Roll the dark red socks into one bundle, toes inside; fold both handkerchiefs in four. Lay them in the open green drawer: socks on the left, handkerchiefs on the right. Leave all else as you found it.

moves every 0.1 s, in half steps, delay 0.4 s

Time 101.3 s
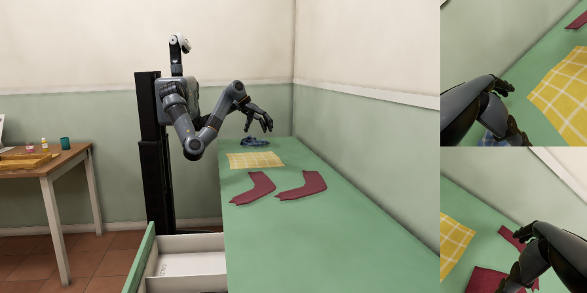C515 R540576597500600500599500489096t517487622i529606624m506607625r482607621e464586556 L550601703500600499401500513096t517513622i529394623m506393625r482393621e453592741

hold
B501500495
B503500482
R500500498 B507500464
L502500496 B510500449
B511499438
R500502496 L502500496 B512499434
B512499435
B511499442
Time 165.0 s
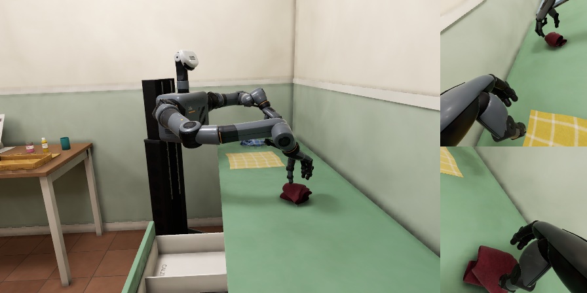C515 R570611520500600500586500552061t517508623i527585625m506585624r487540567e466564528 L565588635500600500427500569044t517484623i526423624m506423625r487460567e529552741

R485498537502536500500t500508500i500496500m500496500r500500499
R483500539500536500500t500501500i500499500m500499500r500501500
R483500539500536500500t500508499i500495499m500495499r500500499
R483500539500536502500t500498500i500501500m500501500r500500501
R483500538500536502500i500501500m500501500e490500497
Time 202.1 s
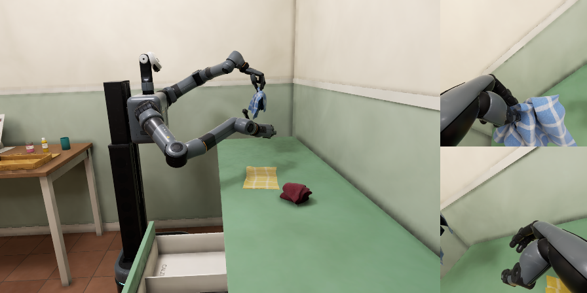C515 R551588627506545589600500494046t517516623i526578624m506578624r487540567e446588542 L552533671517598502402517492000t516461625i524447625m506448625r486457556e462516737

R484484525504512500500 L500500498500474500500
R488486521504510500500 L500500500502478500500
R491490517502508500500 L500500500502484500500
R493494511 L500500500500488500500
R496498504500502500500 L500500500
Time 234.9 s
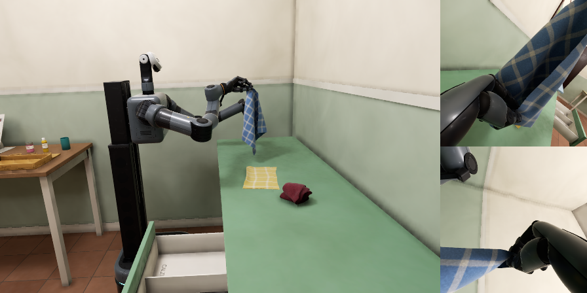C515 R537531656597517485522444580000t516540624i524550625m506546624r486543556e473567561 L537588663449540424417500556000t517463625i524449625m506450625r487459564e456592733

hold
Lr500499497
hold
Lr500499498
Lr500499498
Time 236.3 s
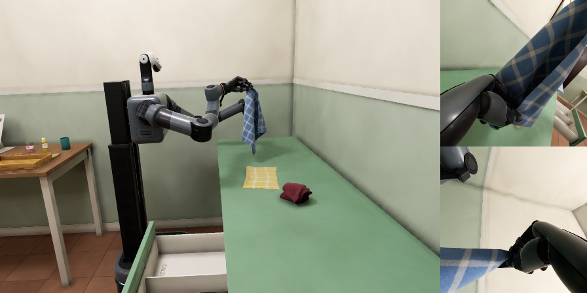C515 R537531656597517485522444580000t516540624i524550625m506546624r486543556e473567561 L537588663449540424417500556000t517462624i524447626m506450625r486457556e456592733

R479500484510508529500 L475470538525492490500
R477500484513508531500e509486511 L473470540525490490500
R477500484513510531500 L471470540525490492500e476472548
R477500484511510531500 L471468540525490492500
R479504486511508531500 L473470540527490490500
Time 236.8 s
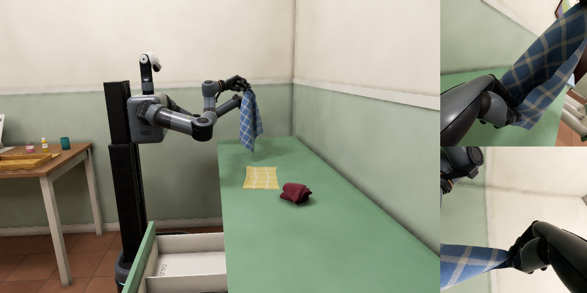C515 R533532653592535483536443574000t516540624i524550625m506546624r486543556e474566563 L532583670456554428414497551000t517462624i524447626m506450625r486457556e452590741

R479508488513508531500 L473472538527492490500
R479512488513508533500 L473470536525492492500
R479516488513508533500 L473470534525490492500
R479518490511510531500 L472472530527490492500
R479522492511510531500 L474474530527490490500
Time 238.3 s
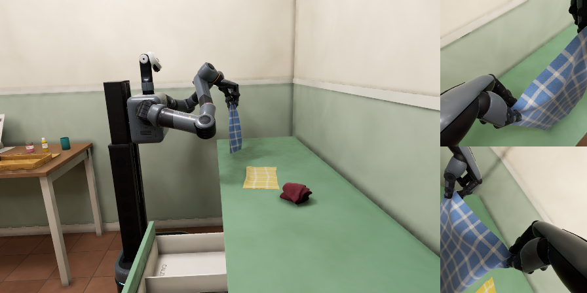C515 R513549645524597492588482544000t516541624i524551625m506547625r486543556e477565569 L512563700492598481402496519000t517462624i524447626m506451625r486457556e436565766

R494510498505502510500e495492486 L493492507508498497500
R496506500502500506500e497496492 L496498504504498500500
hold
hold
hold
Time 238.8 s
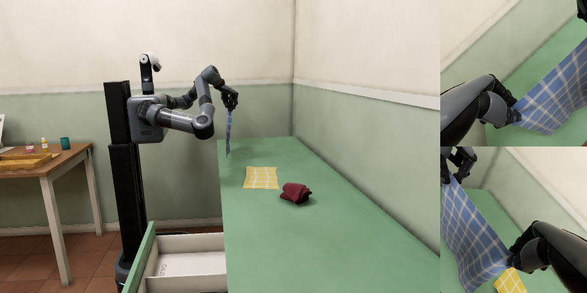C515 R509557644503600499593498537000t516541624i524551625m506547625r486543556e475564563 L507558705500600498401500512000t517462624i524447626m506451624r486457556e433558769

hold
hold
R500500498
hold
hold
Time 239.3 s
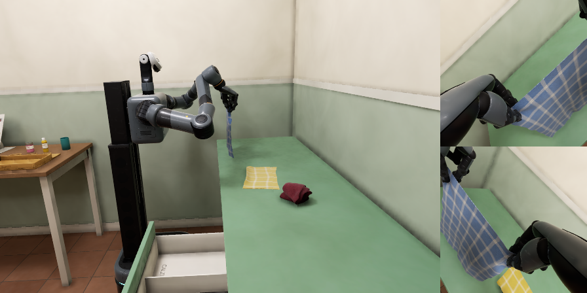C515 R508558644500600500593500537000t516541624i524551625m506547625r486543556e475563562 L506558706500600500401500511000t517462624i524447626m506451624r486457556e433558769

hold
hold
hold
hold
hold
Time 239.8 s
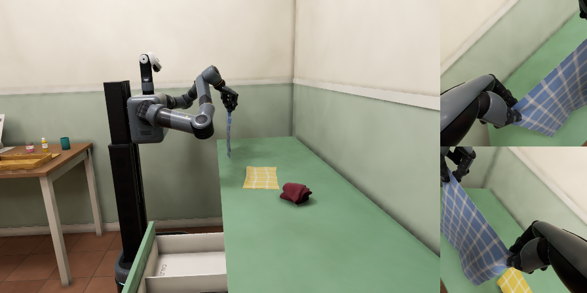C515 R508558644500600500593500537000t516541624i524551625m506547625r486543556e475563562 L506558706500600500401500511000t517462624i524447626m506451625r486457556e433558769

hold
hold
hold
hold
hold
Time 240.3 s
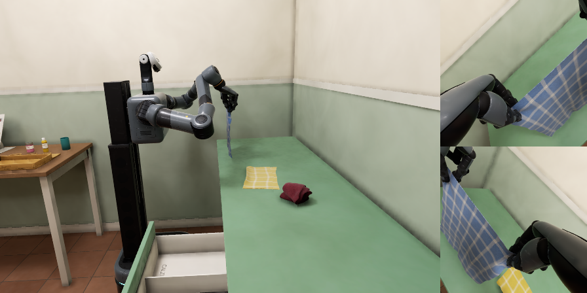C515 R508558644500600500593500537000t516541624i524551625m506547625r486543556e475563562 L506558706500600500401500511000t517462624i524447626m506451625r486457556e433558769

hold
R512514499e495494486 L512514499
R526532502500502500500e490492475 L526532500
R540548503e491502483 L540548501
R550558502502504500500 L550560500
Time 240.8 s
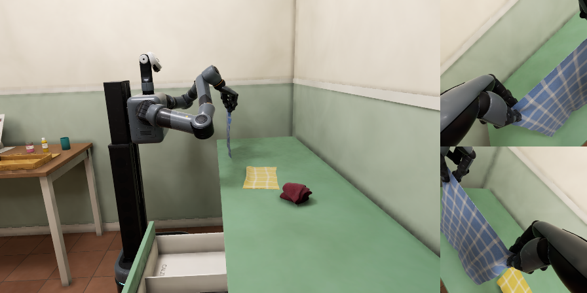C515 R508558644500600500593500537000t516541624i524551625m506547625r486543556e475563562 L506558706500600500401500511000t517462624i524447626m506451625r486457556e433558769

R558566503 L556566499
R561570505500502500500 L558568499
R562572503502504498500 L562570501500500496500
R566570503504504496500e493536509 L564570503499500492500
R568568502503502492500e493538513 L568568502499500490500
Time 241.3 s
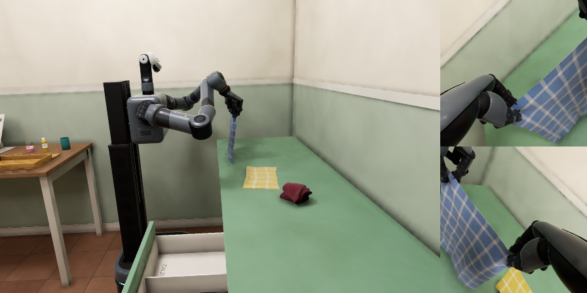C515 R516567644500600500594500535000t516541624i524551625m506547625r486543556e473564559 L514567706499600500401499511000t517462624i524447626m506451624r486457556e434562767

R570570502503502490500 L570568500499500490500
R572570502503504490500 L570568500499500490500
R572568502503504492500 L572568502497500490500
R572568502503502492500 L572568502497500490500
R572568502505502490500 L570566502499500488500
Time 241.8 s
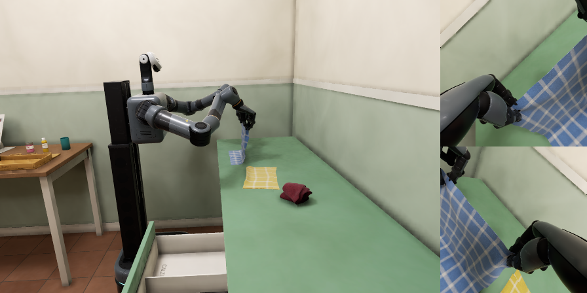C515 R534586645503600501594497533000t516541624i524551625m506547625r486543556e471572561 L532586706503600500401503511000t517462624i524447626m506451624r486457556e439570763

R572568502505504490500 L570566502499500488500
R570568502503504490500 L570564502499500488500
R564558503503504490500 L566558503499500488500
R560550501503504488500 L560550501499500488500
R556544501505504488500 L556542501499500488500
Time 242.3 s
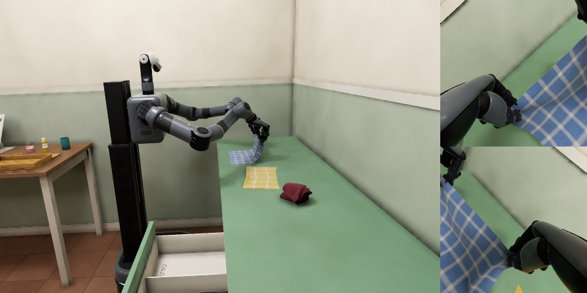C515 R554605646510599503595489530000t516541624i524551625m506547625r486543556e471579566 L552605707511599499401511511000t517462624i524447626m506451624r486457556e446579755

R554542502505504488500 L556538501499500486500
R556538501503504486500 L556536501497498486500
R556536503503504486500 L554536502497498486500
R544530502503504490500 L544530502499500488500
R532522501503504492500t503522491m500491494 L532520501499500490500m500508495
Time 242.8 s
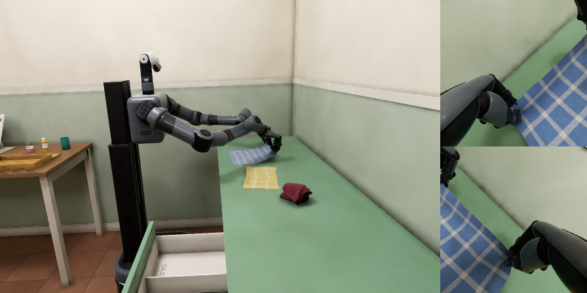C515 R572620646519598506594480527000t516541624i524551625m506547625r486543556e472583576 L570620707520598498403520511000t517462624i524447626m506451624r486457556e453585744

R516512501t502514494i500494497m500498496r500499503 L518508501t502484494i499509497m500502497r500501502
Rt501498498i501506500m500511500r500497506 Lt500500497i501494500m500491499r500503506
Rt501487499i501514500m500518500r500499507 Lt500511499i501488499m500484500r500501507
Rt501485500i501515499m500518500r500500507 Lt500513500i501485500m500484501r500501508
Rt500487501i501513499m500512500r500500505 Li501489499m500490501
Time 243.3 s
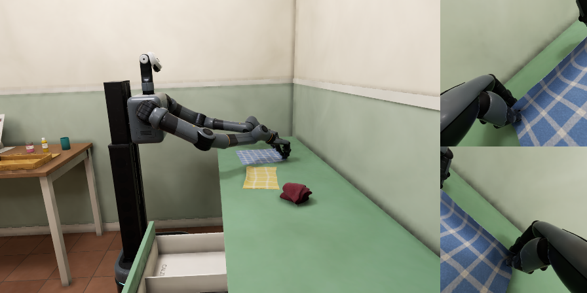C515 R585629647529595507593470523000t516541624i524551625m506547625r486543556e474584588 L583629708530595497405530511000t517462624i524447626m506451624r486457556e458587734

Rt500494501i501505500m500505501 Li500496499
Rt500499500m500501500 Lt500502500
hold
Rm500499500
hold
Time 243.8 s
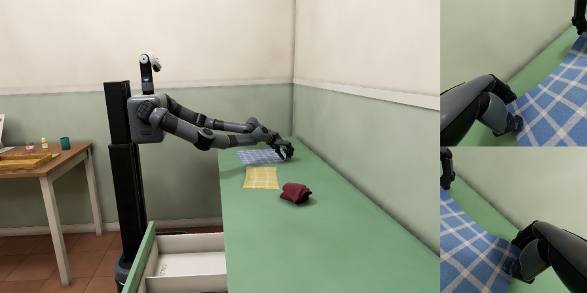C515 R586629647530595507592469522022t517528623i525566625m506566624r487541565e474584588 L584629708531595497405531510022t517472623i525433625m506433625r487460566e459587733

hold
R507490485 L505492516
R514480469t500497500i500503500m500503500e506484477 L511480533t500504500i500497500m500497500
R509466461500496500500t500491500i501508500m500509500e507480461 L507464540t500509500i501491500m500491500
R499450462500492500500t500490500i501509500m500510500e502480450 L497450536500498500500t500509500i501491500m500491500
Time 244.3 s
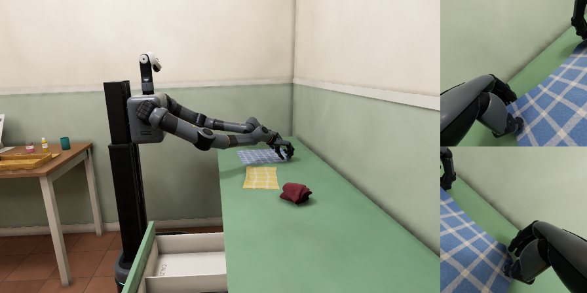C515 R586629647530595507592469522024t517527623i525567625m506567625r487540566e474584588 L584629708531595497405531510024t517473623i525433624m506432624r487460566e459587733

R480432472500484500500e497478434 L478434526500494500500
R461422485500482500500e494474430 L461424511500492500500e474484550
R450434500499492508500 L450432498501492508500
R445450511497506516500 L447446486501492516500
R441466519496516520500 L444462478500494520500
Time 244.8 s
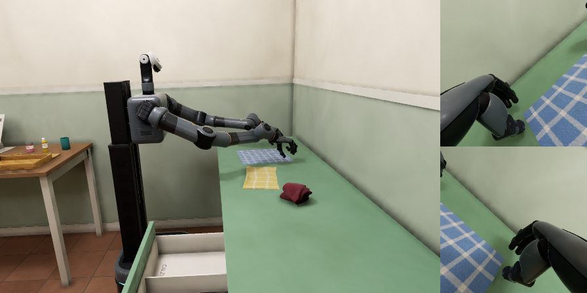C515 R588622639530595508592469525038t517520623i526574625m506575625r487540566e475580581 L585622715531595497405531510038t517481623i526426624m506425625r487460566e459583738

R440476525496522522500 L442472475500494524500
R438478527496524524500 L438474473500494524500
R438480525494524525500 L439474471500494524500
R444482523494520521500 L448480476502496522500
R456486522495518516500 L458484479501496518500
